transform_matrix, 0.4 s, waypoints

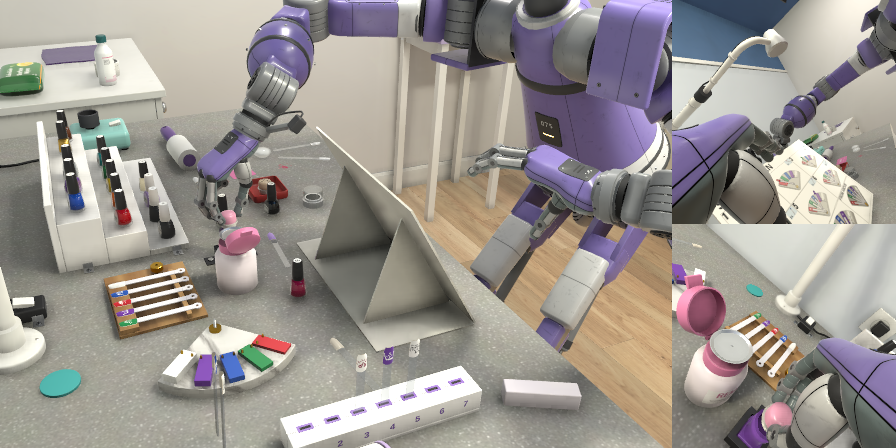R 616 -207 89, 0 0 -100, 100 -4 0, 19, tips 15 30 123, 24 64 125, 7 65 125, -10 43 55. L 385 192 209, 5 -68 -73, -22 70 -68, 96, tips 15 12 123, 21 -106 124, 4 -106 125, -13 -107 122. Base. Camera 1066 690 613, -53 -70 -48, -80 60 1
right matrix: 0.041 0.999 -0.002 0.616 0.999 -0.041 0.001 -0.207 0.001 -0.002 -1.000 0.089; gripper: 0.019; thumb: 0.015 0.030 0.123; index: 0.024 0.064 0.125; middle: 0.007 0.065 0.125; ring: -0.010 0.043 0.055
left matrix: -0.974 -0.219 0.053 0.385 -0.195 0.703 -0.684 0.192 0.112 -0.677 -0.727 0.209; gripper: 0.096; thumb: 0.015 0.012 0.123; index: 0.021 -0.106 0.124; middle: 0.004 -0.106 0.125; ring: -0.013 -0.107 0.122
base: 0.000 0.000 0.000

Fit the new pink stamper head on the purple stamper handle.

right matrix: 0.040 0.999 -0.001 0.618 0.999 -0.040 0.001 -0.205 0.001 -0.001 -1.000 0.079; gripper: 0.005; thumb: 0.016 0.039 0.121; index: 0.023 0.060 0.124; middle: 0.006 0.062 0.123
left matrix: -0.975 -0.218 0.053 0.384 -0.194 0.702 -0.685 0.192 0.112 -0.678 -0.727 0.209
